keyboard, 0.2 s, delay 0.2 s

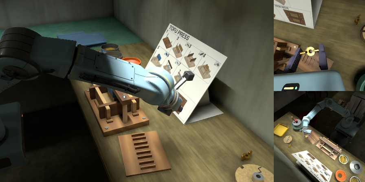R 132 490 668, 45 74 51, 75 -1 -66, 48. Camera 669, 0 54 84, 100 0 0

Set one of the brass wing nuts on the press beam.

> a27 r5 w38 q4 x9
